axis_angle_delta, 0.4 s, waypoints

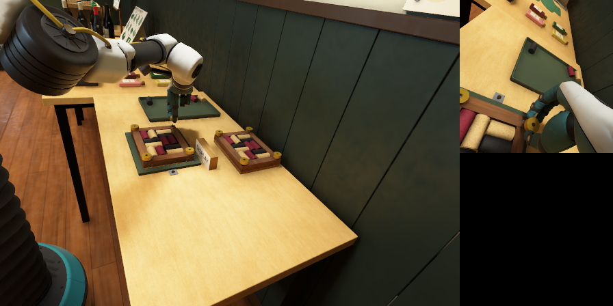R 431 -457 75, -1 0 -100, 88 47 -1, 17, tips 15 28 124, 25 59 126, 6 61 125, -10 41 57, -21 40 52. Base. Camera -270 -738 430, 84 9 -53, 20 -97 15

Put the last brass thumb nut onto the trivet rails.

position: 0.9 0.8 0.0; rotation: 0.02 -0.01 1.00 19.2; gripper: 0.2; thumb: 0.1 1.2 -0.3; index: -0.2 -0.7 -0.3; middle: -0.1 -0.5 -0.2; ring: -0.1 0.1 -0.1; little: 0.0 0.1 -0.1
base: 0.0 0.0 0.0
